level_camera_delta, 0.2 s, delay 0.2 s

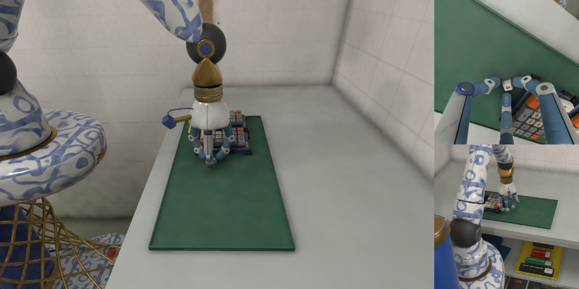R -25 347 488, -1 100 -1, 7 1 100, 27, tips 0 -22 147, 18 10 147, -19 11 147. Base. Camera 372, -2 54 84, 100 3 0

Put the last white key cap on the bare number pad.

R500503500500500500474t500508500i493496500m507495500
